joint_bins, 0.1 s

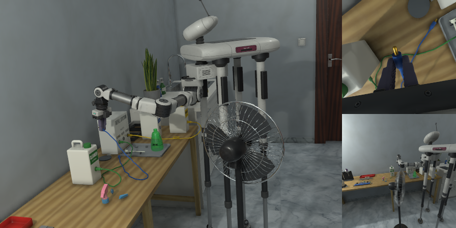R joints -48 88 72 86 -89 -98 13, 823 30 249, 10 -13 -99, -78 -62 0, 14. Torso joints 665. Base. Camera 946 1981 786, -26 -93 -25, -95 29 -9

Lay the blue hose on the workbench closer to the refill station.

138 126 135 117 134 127 125 1 128 128 128 128
